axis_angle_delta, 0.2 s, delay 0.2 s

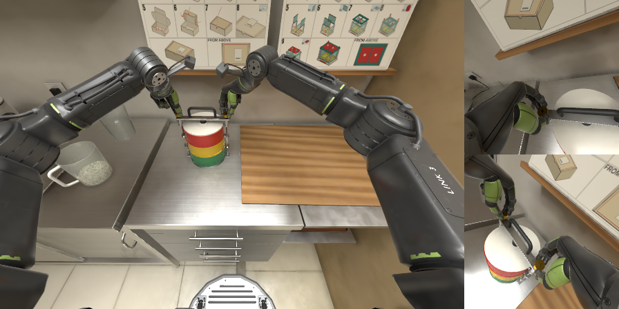R 624 19 225, -9 17 -98, 89 46 0, 15, tips 14 33 123, 23 65 125, 5 62 124, -10 41 61, -21 39 55. L 629 198 228, 9 -17 -98, -88 -47 0, 15, tips 17 -34 123, 23 -62 124, 6 -64 124, -10 -40 61, -21 -39 55. Base. Head 0 46. Camera 106 0 546, 69 0 -72, 0 -100 0

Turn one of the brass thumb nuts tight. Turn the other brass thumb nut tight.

right position: -0.2 0.2 0.0; rotation: 0.00 0.01 -1.00 40.5; gripper: 0.0; thumb: 0.3 2.1 -0.7; index: -0.1 -1.2 -0.3; middle: 0.0 -0.9 -0.3; ring: 0.0 0.1 -0.4; little: 0.0 0.1 -0.3
left position: -0.2 0.1 0.0; rotation: -0.01 0.00 -1.00 40.5; gripper: 0.0; thumb: -0.1 -2.2 -0.9; index: -0.1 1.0 -0.4; middle: 0.0 1.2 -0.5; ring: 0.0 -0.1 -0.4; little: 0.1 -0.1 -0.3
base: 0.0 0.0 0.0
